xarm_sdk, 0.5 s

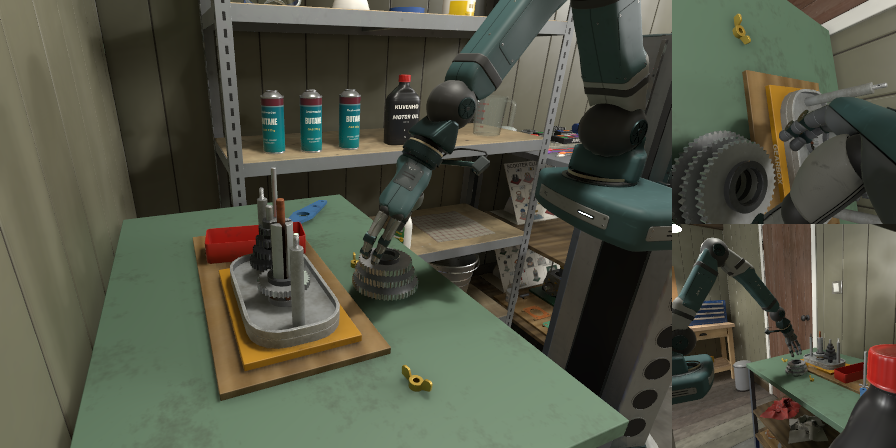R 556 158 892, 16 -34 -93, 65 74 -16, 89, tips 14 -5 124, 24 98 125, 7 98 125. Camera 716 764 1176, -11 -92 -38, -99 12 1
arm.set_servo_cartesian([556.3, 158.4, 892.1, -170.2, 19.8, 142.1])
arm.set_gripper_position(786)
arm.move_thumb(14.2, -5.3, 124.2)
arm.move_index(24.4, 98.5, 125.3)
arm.move_middle(7.0, 98.4, 125.3)

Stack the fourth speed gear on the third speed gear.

arm.set_servo_cartesian([613.5, 176.5, 981.2, -173.2, 23.1, 142.6])
arm.set_gripper_position(774)
arm.move_thumb(14.4, -4.7, 124.2)
arm.move_index(24.3, 98.0, 125.4)
arm.move_middle(6.0, 97.4, 125.3)
